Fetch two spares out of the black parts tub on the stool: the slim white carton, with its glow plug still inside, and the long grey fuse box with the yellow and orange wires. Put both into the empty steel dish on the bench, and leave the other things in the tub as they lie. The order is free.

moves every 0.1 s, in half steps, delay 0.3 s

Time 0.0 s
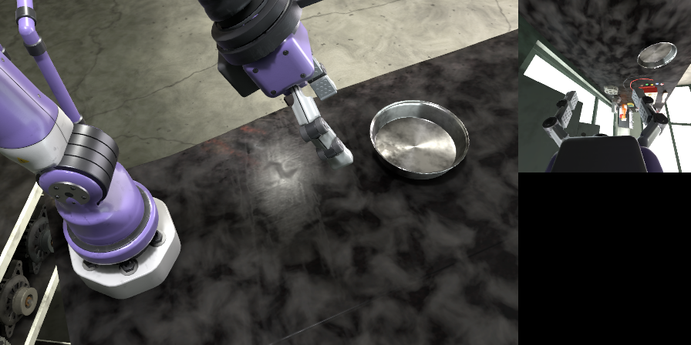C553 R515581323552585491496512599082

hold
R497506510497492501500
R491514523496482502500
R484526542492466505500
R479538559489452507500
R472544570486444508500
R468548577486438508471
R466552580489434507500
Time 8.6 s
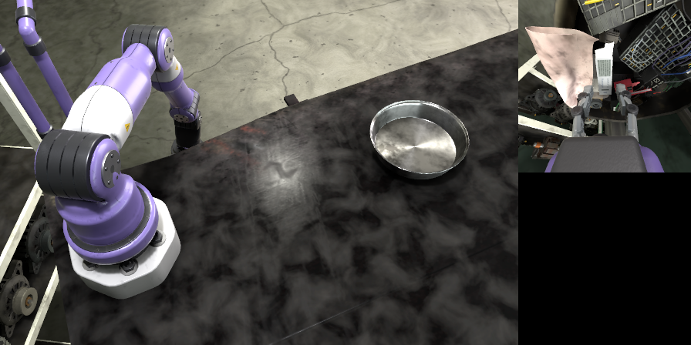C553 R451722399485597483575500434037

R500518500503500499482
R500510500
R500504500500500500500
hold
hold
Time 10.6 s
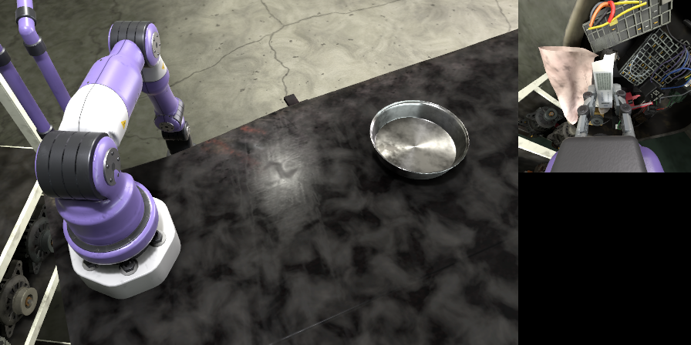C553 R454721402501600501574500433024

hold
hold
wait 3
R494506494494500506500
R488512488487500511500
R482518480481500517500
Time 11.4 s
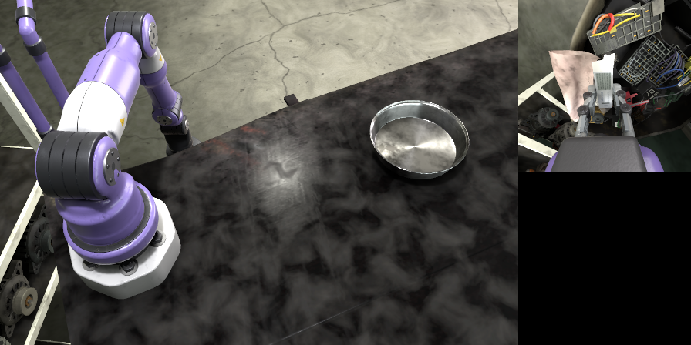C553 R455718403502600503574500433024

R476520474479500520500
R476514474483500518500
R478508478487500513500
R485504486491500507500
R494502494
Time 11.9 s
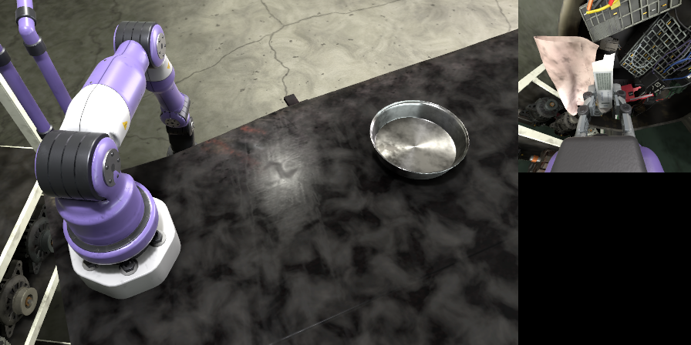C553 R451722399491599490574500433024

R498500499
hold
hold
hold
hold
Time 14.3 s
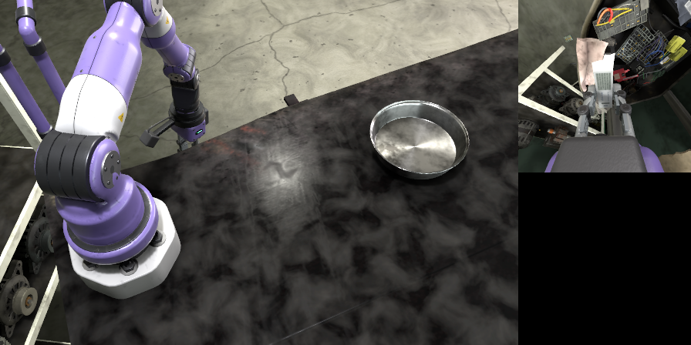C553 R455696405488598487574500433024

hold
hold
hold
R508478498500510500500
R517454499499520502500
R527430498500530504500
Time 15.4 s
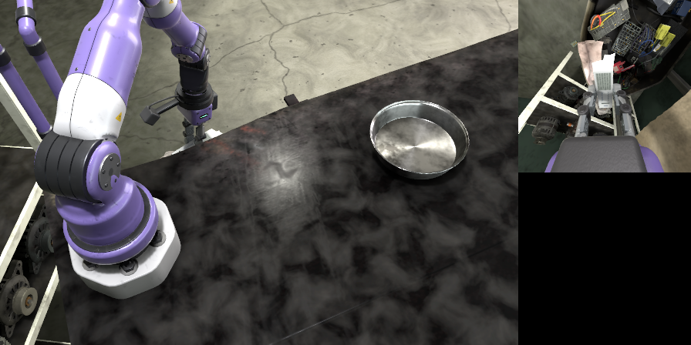C553 R462678405483598492554503416024

R549390480500550504500
R550394474499552502500
R553398466499552502500
R556404461501552503500
R559416451499552502500
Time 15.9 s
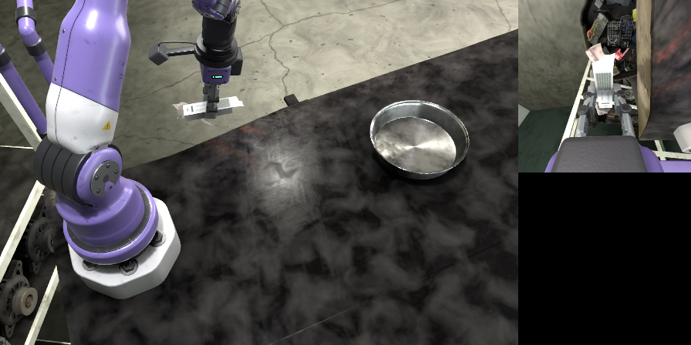C553 R475647401478597503509505401024

R563426442497550501500
R565440434496550500500
R569452427495552501500
R573468420495552501500
R575488414495550501500
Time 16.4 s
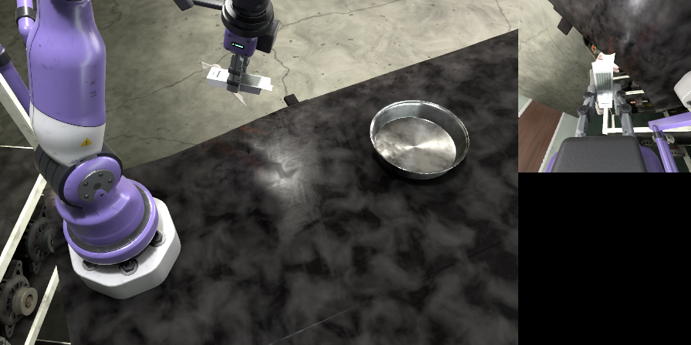C553 R489625389480597513465506406024

R569522415496544502500
R561552425497536501500
R538576453497522501500
R513586482
R495574504
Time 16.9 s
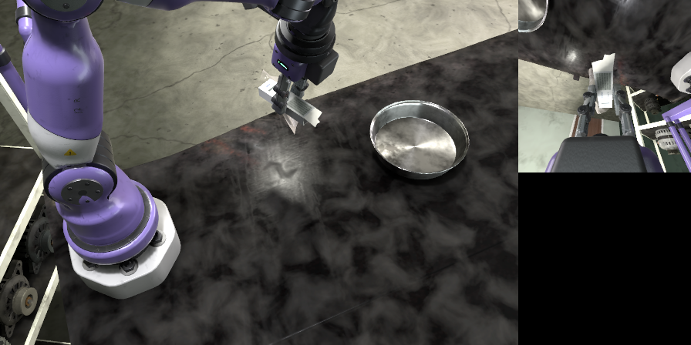C553 R508620368485597519427502431024

R485556517
R486546520
R489538514
R492530509
R495526504
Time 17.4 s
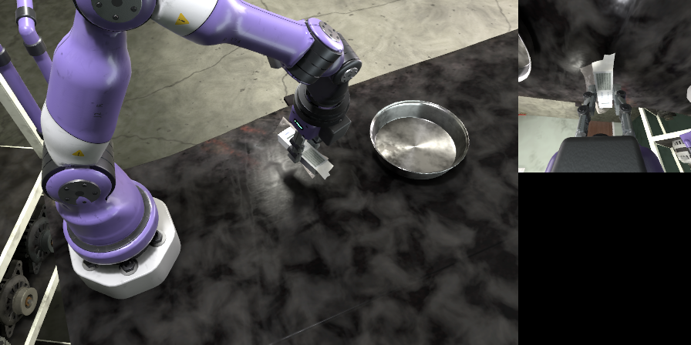C553 R511640364486597519421501439024

R499520502
R500516500
R500510500
R500506500
hold
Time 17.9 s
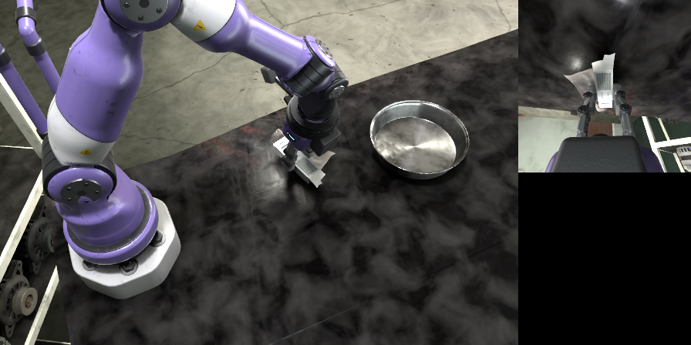C553 R509648366486597519421501439024

hold
hold
R500500500500500500512
hold
hold
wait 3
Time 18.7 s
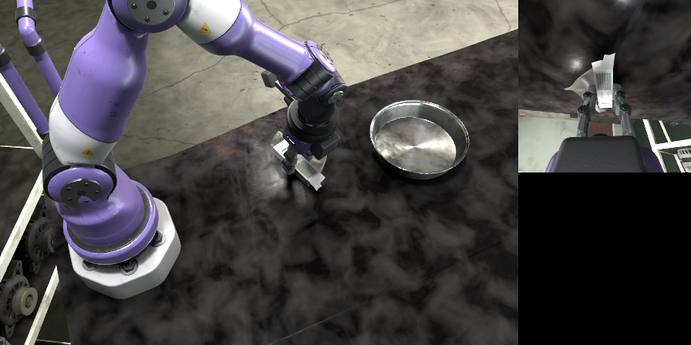C553 R510650366487597519421501439024

hold
hold
hold
hold
hold
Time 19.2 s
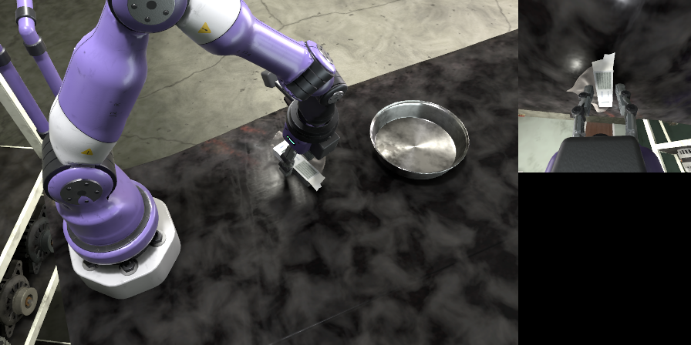C553 R510650366487597519421501439036

R500482500
R499464502498500499477
R501466514488500500500
R502478532476500502464
R501492540467498504500
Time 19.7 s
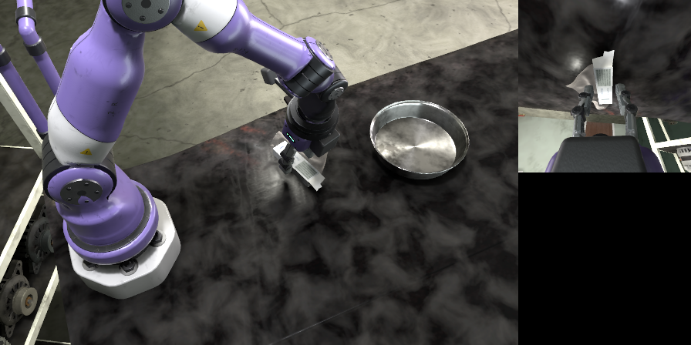C553 R509647366487597519421501439036

R501506545465498505500
R501512538472498504500
R499510525482498503500
R499506513
R500504507498500499500
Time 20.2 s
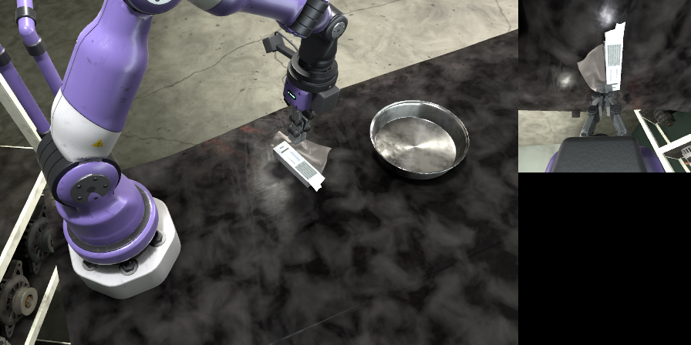C553 R510644376484598491422482440000

hold
hold
hold
hold
hold
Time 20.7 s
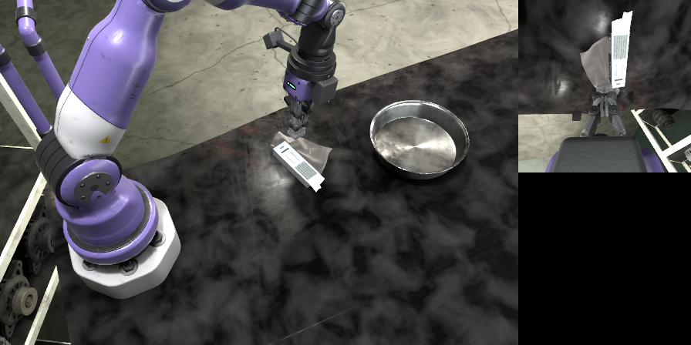C553 R510645378483598487422479441000

hold
hold
hold
hold
hold
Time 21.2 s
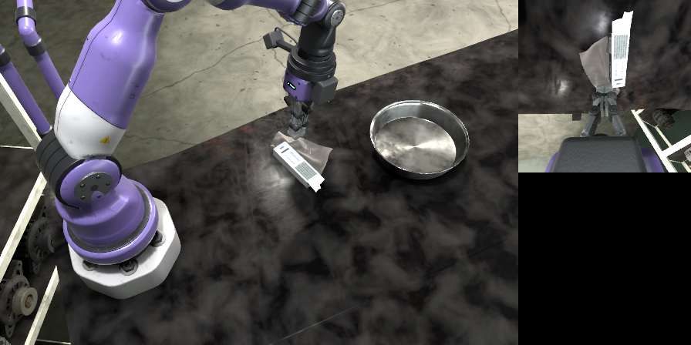C553 R510645378484598487422479440000

hold
hold
hold
hold
R501512498
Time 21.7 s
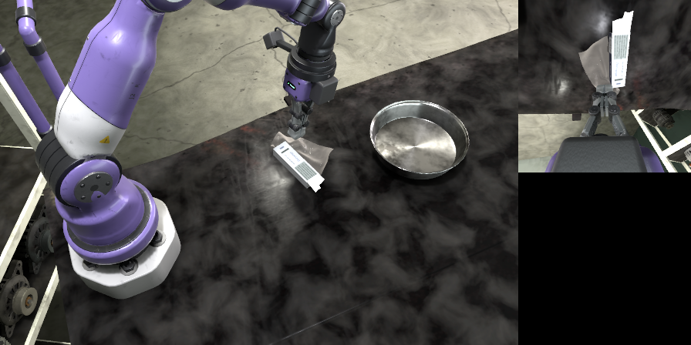C553 R510645378484598487422479440000

R502526497
R500528496
R499524497
R500516500
R502510501
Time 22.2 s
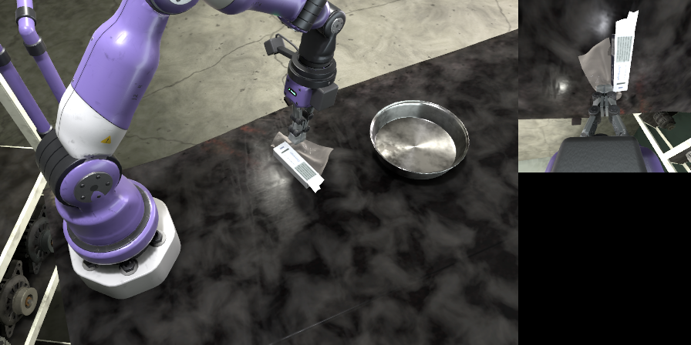C553 R510649377483598487422479440000

R502506501
R500506500
hold
hold
hold
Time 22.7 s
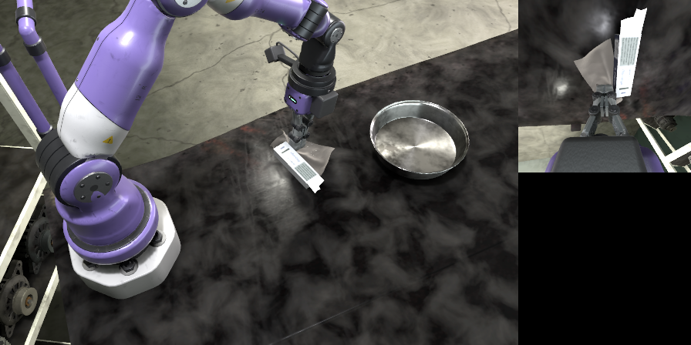C553 R510652377483598487422479440000

hold
hold
hold
hold
hold
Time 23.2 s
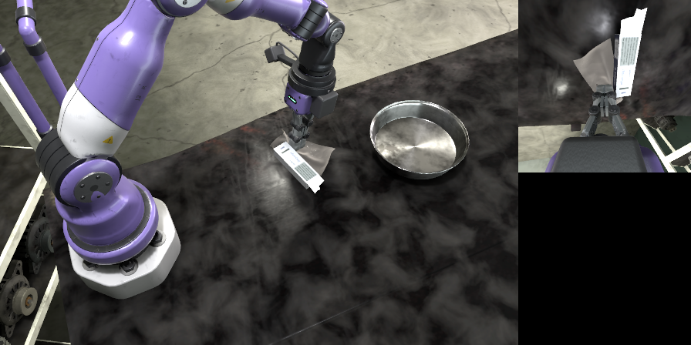C553 R510652377484598487422479440000

hold
hold
R497506498500500500510
R495504497500500500512
R493504496
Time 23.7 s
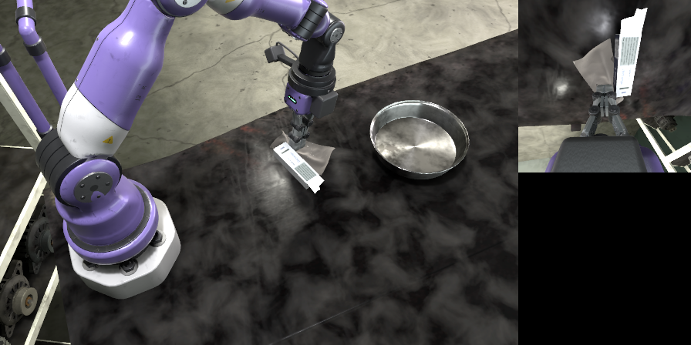C553 R510652377484598487422479440000

R493502496500500500518
R492502493
R494504494499498502508
R493502496
R493502496500500500506
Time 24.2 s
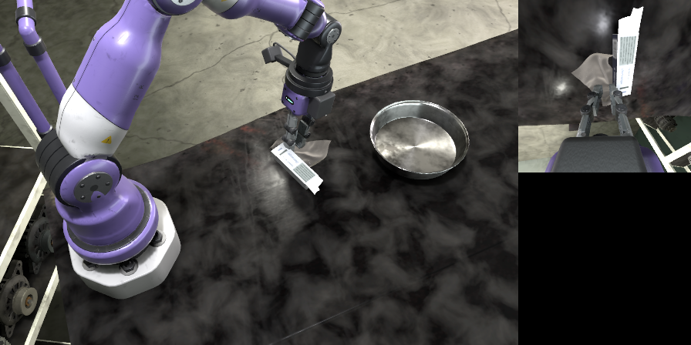C553 R509651377484598488422480440017

R493500496
R495500497
hold
hold
hold
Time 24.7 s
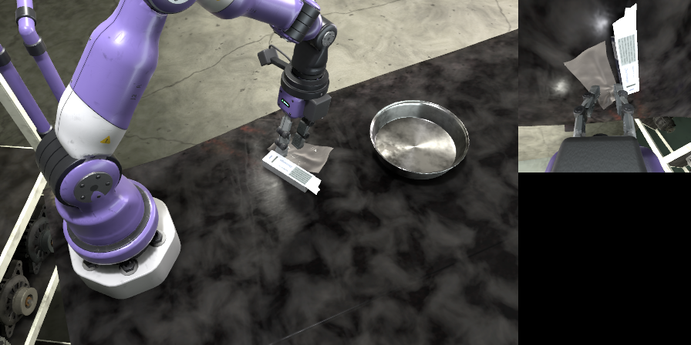C553 R507651375484598488423480440029

R500488500
R501474498
R503468495504498500500
R502472485511494502503
R501482470521488503500
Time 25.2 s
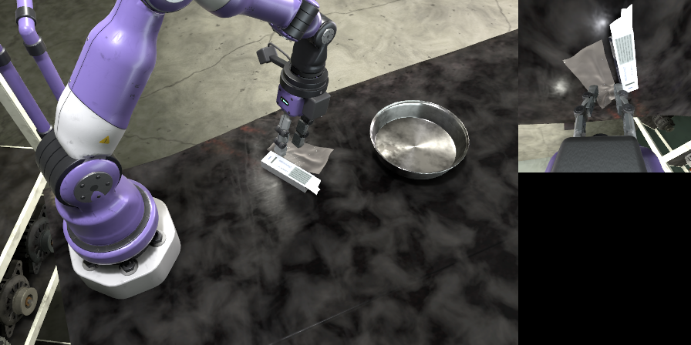C553 R507648375484598488423480440030

R500490458528482503506
R497494454530480504500
R497496459528482503504
R497496470522488502500
R499496483513492501500
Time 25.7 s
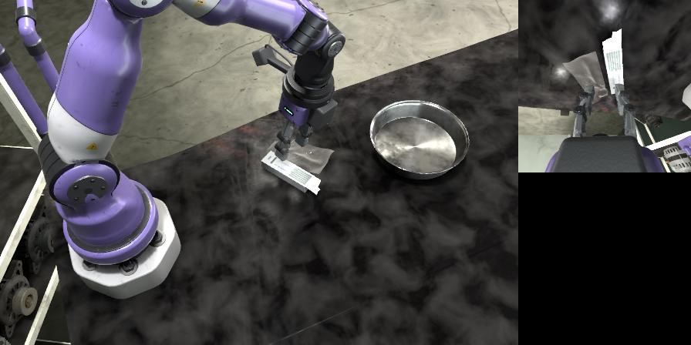C553 R507644368482598504430490429036

R501498491
R501500494502498501500
hold
hold
hold
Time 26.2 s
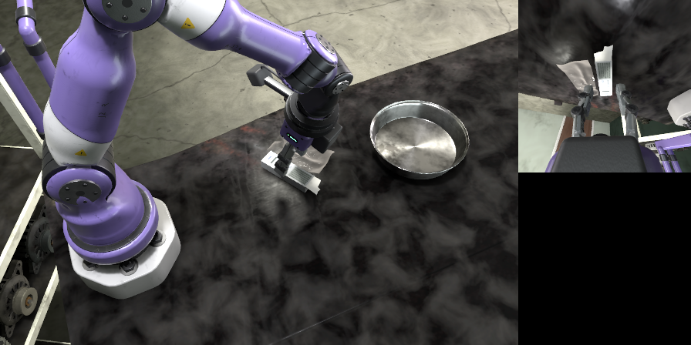C553 R507643362480597517437501423037

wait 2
R499516502
R499530502500498500500
R497532501
R497526501498500499482
R500516500498500499500
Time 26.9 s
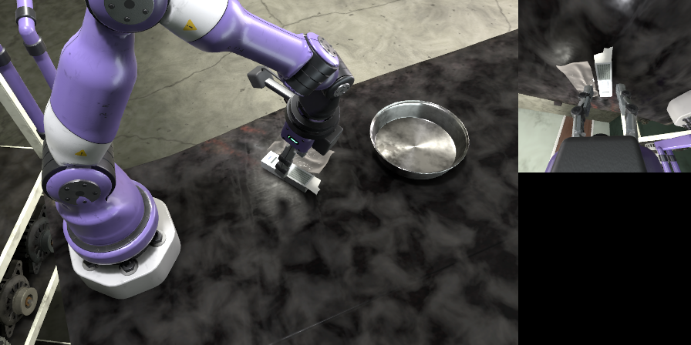C553 R507644362480597517437500422037

R500508500
hold
R500500500
hold
hold
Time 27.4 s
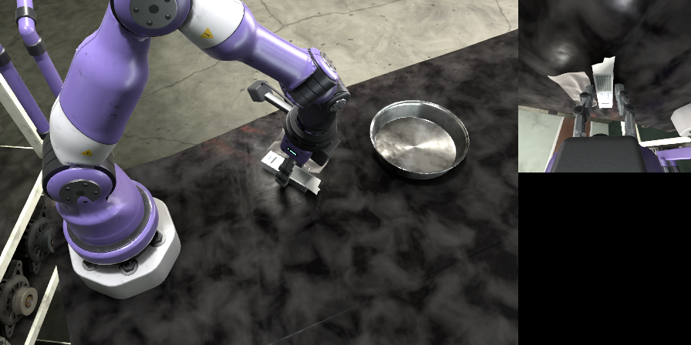C553 R507650362480597516438500422024

R500500500500500500492
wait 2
R500482500
R503462499500502500500
R515446502500512500500
R528438503500524500500
R545444506498536499500
R560456508498548499500
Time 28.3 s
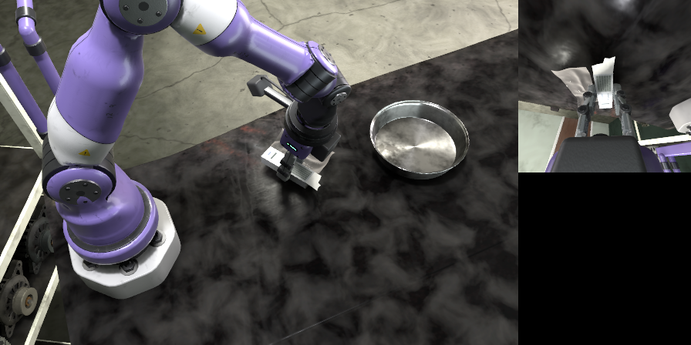C553 R507646362480597516437500422024

R568468508498554499500
R568476508499554497500
R568482508499554497500
R570486507501554498500
R570490507501554498500
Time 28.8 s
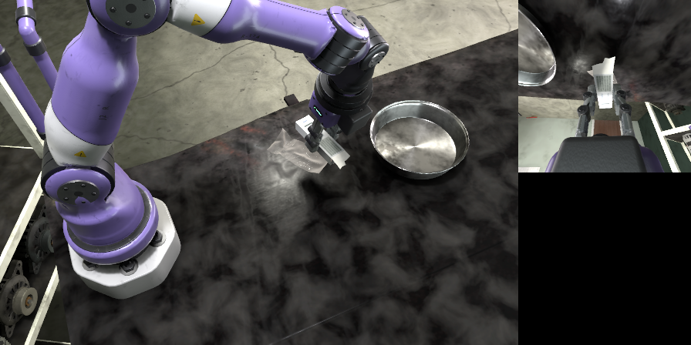C553 R520633364487597520413499450024

R568494508501554498500
R568496508501554498500
R568498508501554498500
R566502507501554498500
R564506506502554497500
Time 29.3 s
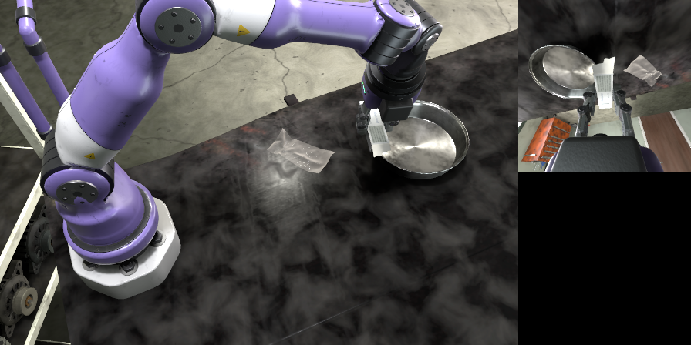C553 R539629366499597523400500498024

R558512504504552498500
R549520504503546499500
R536528503501532498500
R520530502501518498500
R509520501501508498500
